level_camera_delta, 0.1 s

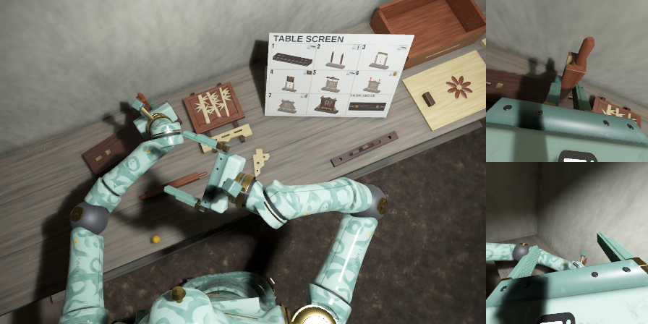R -129 722 194, -91 7 41, 34 -43 83, 110. L -296 1052 456, -45 62 64, 82 1 57, 21. Base. Camera 1212, 0 96 26, 100 0 0

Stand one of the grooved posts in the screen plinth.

R500500500 L500506500500500500479 B500500500
